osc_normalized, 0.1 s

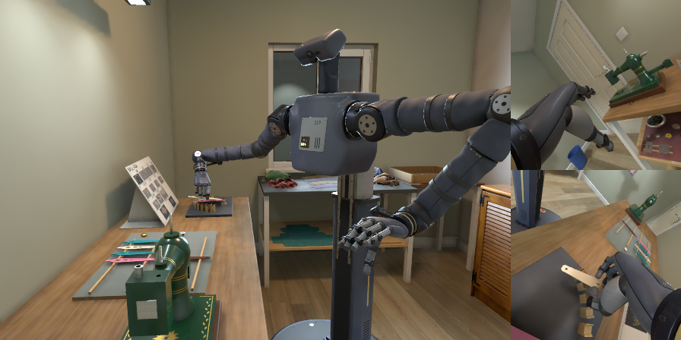R 258 -582 77, 1 -1 -100, 28 96 -1, 9, tips 17 29 106, 18 62 108, 7 43 70, -9 40 63, -21 40 56. L 337 379 152, 72 0 -70, -70 0 -72, 96, tips 15 12 123, 21 -106 124, 4 -106 125, -13 -107 122, -28 -104 102. Base. Camera 900 829 459, -54 -83 -16, -83 55 -1

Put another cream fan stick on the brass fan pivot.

[-0.076, -0.117, 0.002, 0.000, 0.000, 0.000, 0.86, 0.000, 0.000, 0.000, 0.000, 0.000, 0.000, 0.000, 0.000, 0.000, 0.000, 0.000, 0.000, 0.000, 0.000, 0.000, 0.000, 0.000, 0.000, 0.000, 0.000, 0.000, -1.00, 0.000, 0.000, 0.000, 0.000, 0.000, 0.000, 0.000, 0.000, 0.000, 0.000, 0.000, 0.000, 0.000, 0.000, 0.000, 0.000, 0.000, 0.000]
